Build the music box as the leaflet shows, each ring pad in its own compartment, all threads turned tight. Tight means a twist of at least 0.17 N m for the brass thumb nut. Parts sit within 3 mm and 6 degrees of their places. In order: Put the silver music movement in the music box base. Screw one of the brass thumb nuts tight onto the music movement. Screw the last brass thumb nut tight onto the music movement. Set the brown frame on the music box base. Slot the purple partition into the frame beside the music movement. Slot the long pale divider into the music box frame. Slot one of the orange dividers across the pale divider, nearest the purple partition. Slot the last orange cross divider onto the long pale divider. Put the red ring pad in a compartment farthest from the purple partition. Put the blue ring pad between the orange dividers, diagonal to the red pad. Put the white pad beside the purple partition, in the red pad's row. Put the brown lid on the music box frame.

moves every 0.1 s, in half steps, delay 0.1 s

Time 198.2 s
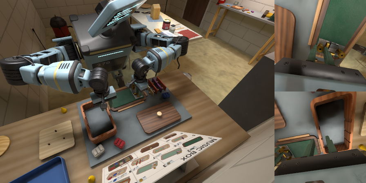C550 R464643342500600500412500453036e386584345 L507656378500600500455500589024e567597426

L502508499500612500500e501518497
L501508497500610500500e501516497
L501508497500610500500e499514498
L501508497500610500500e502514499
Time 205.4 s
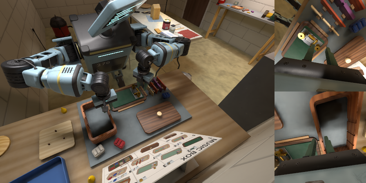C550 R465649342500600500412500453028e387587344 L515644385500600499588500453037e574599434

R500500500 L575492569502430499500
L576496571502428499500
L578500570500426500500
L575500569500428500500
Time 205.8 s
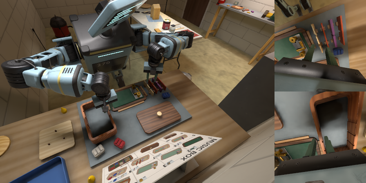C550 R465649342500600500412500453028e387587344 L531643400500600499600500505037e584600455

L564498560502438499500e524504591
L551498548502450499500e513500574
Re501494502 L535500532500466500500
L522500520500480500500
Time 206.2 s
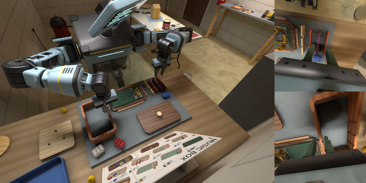C550 R464649342500600500412500453028e387587344 L542643411500600500591500540037e587600470

L510500509502490499500
L503500503
hold
L500500500
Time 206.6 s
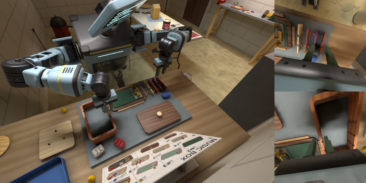C550 R464649342500600500412500453028e387586344 L544643413500600500589500546037e588601474

hold
R502506499
R501512497
R503520497
R503528497
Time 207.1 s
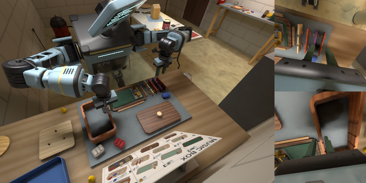C550 R465652342500600500412500453028e388588344 L544643413500600500589500546037e588601474

R501532497
R500532500
R500522500
R498514501
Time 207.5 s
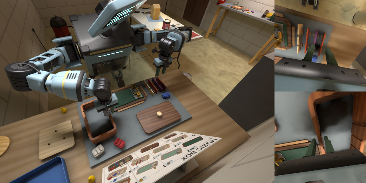C550 R465657342500600500412500453028e388590343 L544643413500600500589500546037e588601474

hold
R500502500
hold
hold
R500500500500500500472
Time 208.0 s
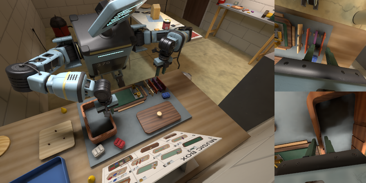C550 R465659342500600500412500453028e388591343 L544643413500600500589500546037e588601474

hold
hold
hold
R500498500
R500490500
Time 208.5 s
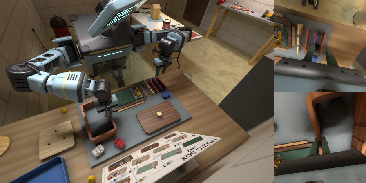C550 R465659342500600500412500453011e388591343 L544643413500600500589500546037e588601474

R500478500
R501462502498498501500
R501448504498496501500
R505444515499488503500
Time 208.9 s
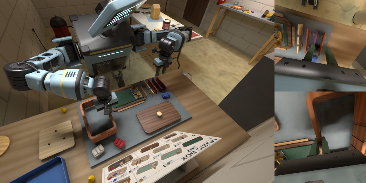C550 R465653342500600500412500453011e388589343 L544643413500600500589500546037e588601474

R509448525501478502500e510470509
R515462542500466500500 L500500500
R519476553500456500500
R519490561501448502500
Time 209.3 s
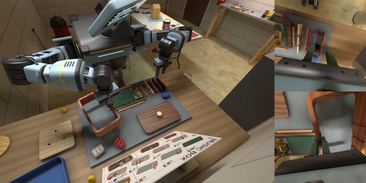C550 R467644349500600500423500436011e389584345 L544643413500600500589500546037e588601474

R521494567500444500500
R522498569500444500500
R522498569500444500500e535496503
R521498567500444500500e538492506
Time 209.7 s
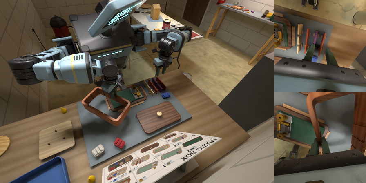C550 R473643365500600500461500408011e397583346 L544643413500600500589500546037e588601474

R522498569500444500500e542494506
R522498569500444500500e545494508
R521500567500444500500
R523498566500444500500
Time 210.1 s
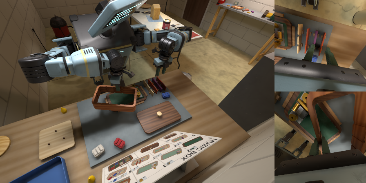C550 R477643378500600500498500400011e404582347 L544643413500600500589500546037e588601474

R523500564500448500500
R519500555500456500500
R513502542499464498500
R507502527499476498500
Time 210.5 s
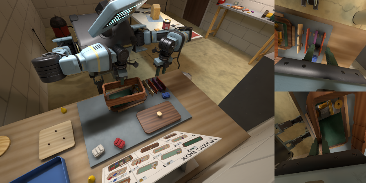C550 R481643392500600500537500407011e416584349 L544643413500600500589500546037e588601474

R505502515500486500500
hold
R501500502497500499500
hold
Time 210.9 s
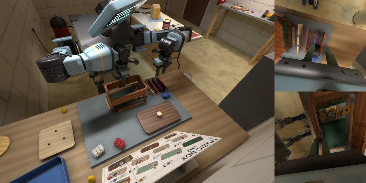C550 R482644394499600501543501410011e418584349 L544643413500600500589500546037e588601474

hold
hold
R500502500
R500508500
R500518500500498500500
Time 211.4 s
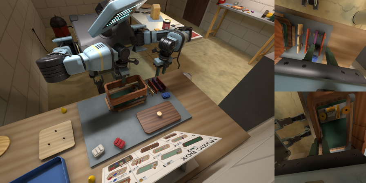C550 R482644394500600500542500409011e418584350 L544643413500600500589500546037e588601474

R499528498
R499532498
R499528498497500499500
R500520500
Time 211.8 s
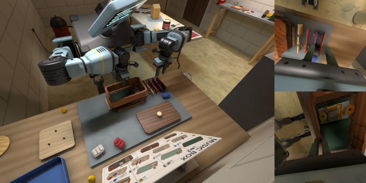C550 R482651394500600500543500410011e419588348 L544643413500600500589500546037e588601474

R500514500
Re500498500
hold
hold
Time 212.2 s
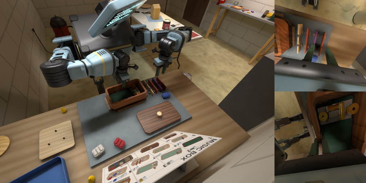C550 R482653394500600500543500410011e419588348 L544643413500600500589500546037e588601474

hold
hold
R500500500
R500504500
R500508500
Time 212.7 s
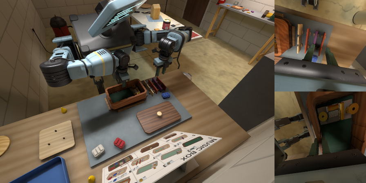C550 R482653394500600500543500410011e419588348 L544643413500600500589500546037e588601474

R500510500500498500500
R500508500
R500506500
hold
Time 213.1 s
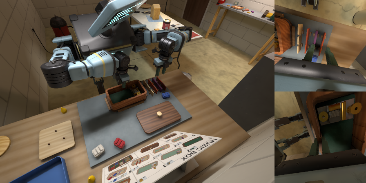C550 R482656394500600499544500410011e420590348 L544643413500600500589500546037e588601474

hold
hold
R500500500502500499511
hold
hold
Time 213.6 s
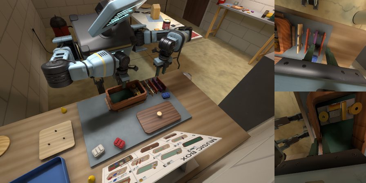C550 R482656394500600499544500410022e420590348 L544643413500600500589500546037e588601474

hold
hold
hold
R500492500500500500531 L495506498500500500486
R500482500 L490512495
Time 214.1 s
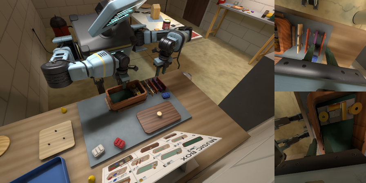C550 R482656394500600500544500410022e420590348 L544643413500600500589500546037e588601474

R499466496500502500500 L487520494
R497454492 L484526491
R495448479500506500500 L482530491498500501500
R491450463500510500500e466476499 L482530491
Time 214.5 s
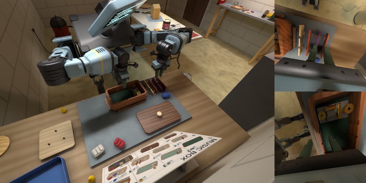C550 R481646392500600500542500409053e417586348 L540649411500600500589500546023e588602470

R486464441500516500500e454482495 L485522495
R480480424500520500500 L492516496
R475490411500524500500
R473498406500526500500
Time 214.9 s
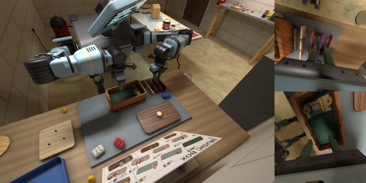C550 R478641379500600500531500405053e408584347 L538652410500600500589500546023e588604468

R474502401498526501500 L500500500
R473502399498526501500
R474502401501526502500
R474500401500526500500e463506498
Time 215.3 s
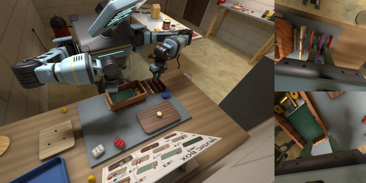C550 R471641355500600500509500400053e394588344 L538652410500600500589500546023e588604468

R474500401498526501500
R474500401498526501500
R474502401500526500500
R474502401500526500500
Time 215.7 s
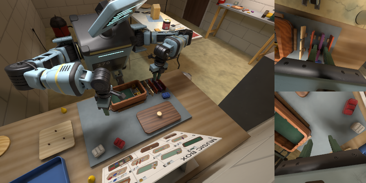C550 R466641333500600501489501401053e389590343 L538652410500600500589500546023e588604468

R474500401498526501500
R474500401498526501500
R474500401498526501500
R473502399498526501500
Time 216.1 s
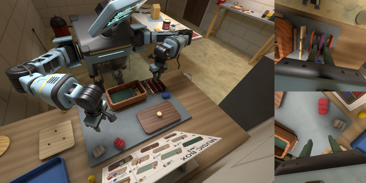C550 R461640314500600501472501404053e389592343 L538652410500600500589500546023e588604468

R475502405498526501500
R478506414498524501500
R482508430498518501500
R488510447498514501500
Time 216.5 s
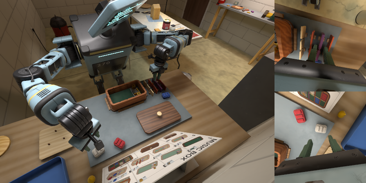C550 R455641294500600501455500411053e394595342 L538652410500600500589500546023e588604468

R493510467498508501500
R496508482500504500500
R500504494
hold
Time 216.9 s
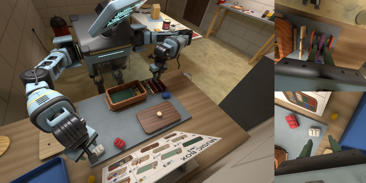C550 R454643288500600501450500414053e399597342 L538652410500600500589500546023e588604468

R500500500
hold
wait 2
L500506500
L500512500
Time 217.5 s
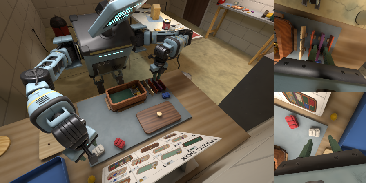C550 R454643288500600501450500413053e399597342 L538652410500600500589500546023e588604468

L502522499
L503528501
L501530502
L500530500
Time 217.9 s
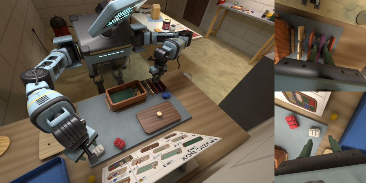C550 R454643288500600500450500413053e399597342 L538658410500600500589500546023e588607469

L500522500
L500514500
hold
hold
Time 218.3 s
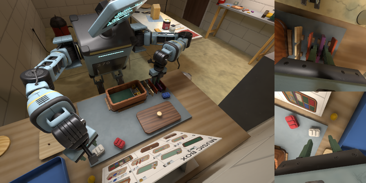C550 R454643288500600500450500413053e399597342 L538662410500600500589500546023e588608469

hold
L500500500
L500500500500500500477
hold
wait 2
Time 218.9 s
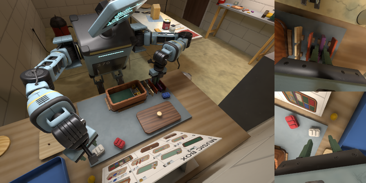C550 R454643288500600500450500413053e399597342 L538662410500600500589500546010e588608468

hold
L500492500
L500482500
L500466500
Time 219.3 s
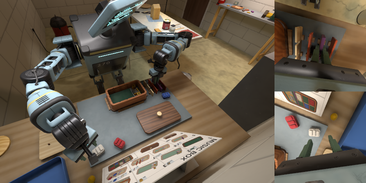C550 R454643288500600501450500413053e399597342 L538661410500600500589500546009e588608468

Re500500500 L500452500e497474497
L494438496e495466493
R500500500 L489432493
L474440486
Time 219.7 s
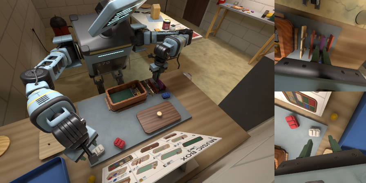C550 R454643288500600500450500413053e399597342 L538649409500600500589500546009e587603468

L457454479
L438470469
L425486463e470472420
Re496492501 L417494457e460472410
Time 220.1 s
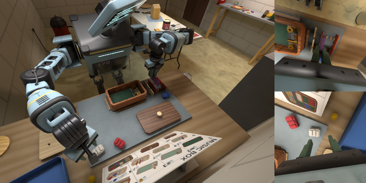C550 R454643288500600500450500413053e399597342 L527640404500600500589500546009e584597457

L413498456500502500500e453480408
L411500457e448482412
L413502456e441484417
L416504460e439488424
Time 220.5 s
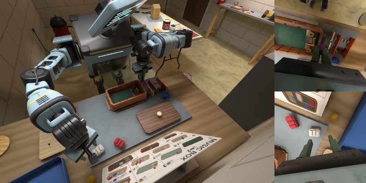C550 R454643288500600501450500413053e399596342 L508640394501600501589499545009e574592437

L424508463e443492435
L441512472
L459514479
L476512487
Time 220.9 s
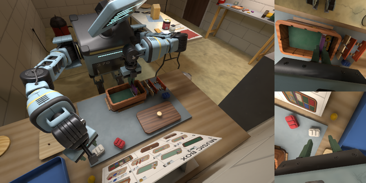C550 R454643288500600501450500413053e399596342 L493642386501600500589499545009e561590421

L490510495
L497506499
hold
hold
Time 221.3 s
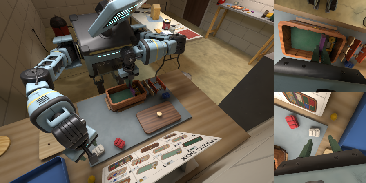C550 R454643288500600500450500413053e399596342 L491644385500600500589500545009e560591420

hold
hold
L501502502
L499506504
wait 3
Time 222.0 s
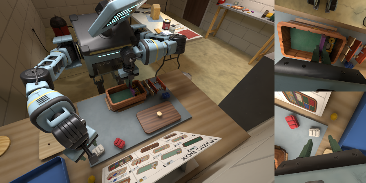C550 R454643288500600500450500413053e399596342 L491645386500600500589499545009e560592420

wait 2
L500502500
L500504500
L500508500
L500512500
L500510500
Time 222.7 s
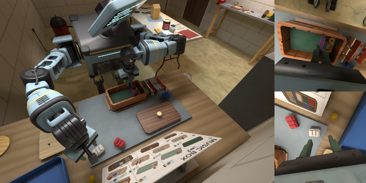C550 R454643288500600500450500413053e399596342 L491646386501600500589499546009e560592420

L500506500
hold
hold
L500500500
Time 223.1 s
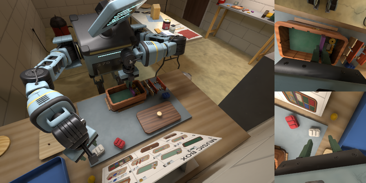C550 R454643288500600500450500413053e399596342 L491647386500600500589499546009e560593420

hold
L500502500
L500508500
L500516500
L500528500
L500536500
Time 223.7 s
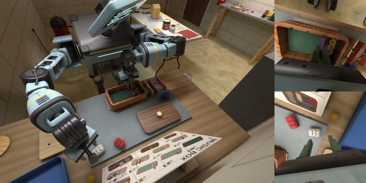C550 R454643288500600500450500413053e399596342 L492651386501600500589499546009e560595419

L498536501e504512499
L500530500
L500520500
L500508500
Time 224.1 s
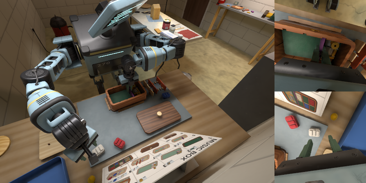C550 R454643288500600500450500413053e399597342 L492657386501600500589499546009e560597419

L500504500
hold
hold
L500504500500500500512
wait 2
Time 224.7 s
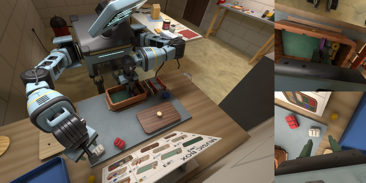C550 R454643288500600500450500413053e399597342 L491657386500600500589499545017e560598419

hold
hold
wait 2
L500490500
L500478500
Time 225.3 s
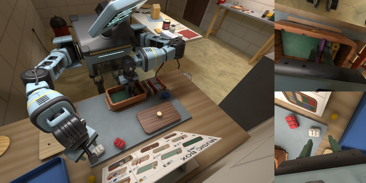C550 R454643288500600500450500413053e399597342 L491658386500600500589499545021e560598419

L503460501
L507446502
L522442507
L538446516
